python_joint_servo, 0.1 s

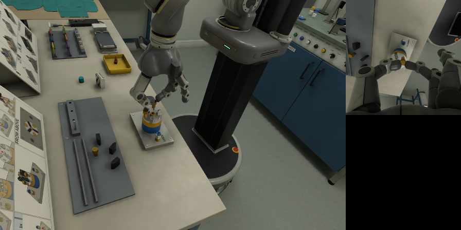R joints 15 37 47 108 -51 59 -150, 542 192 948, 0 0 -100, -100 -7 0, 7, tips 0 -17 158, 30 95 176, 0 13 160, -30 94 176. Torso joints 774. Base. Camera 841 601 1357, -51 -55 -66, -81 56 16
arm.servo_j([0.265, 0.653, 0.823, 1.882, -0.893, 1.031, -2.625])
arm.gripper.move(0.007)
arm.move_thumb(0.000, -0.017, 0.158)
arm.move_index(0.030, 0.095, 0.176)
arm.move_middle(0.000, 0.013, 0.160)
arm.move_ring(-0.030, 0.094, 0.176)
torso.move(0.774)
base.move(0.000, 0.000, 0.000)

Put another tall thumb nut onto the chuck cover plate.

arm.servo_j([0.264, 0.654, 0.822, 1.883, -0.894, 1.029, -2.622])
arm.gripper.move(0.000)
arm.move_thumb(0.000, -0.012, 0.155)
arm.move_index(0.030, 0.096, 0.176)
arm.move_middle(0.000, 0.005, 0.156)
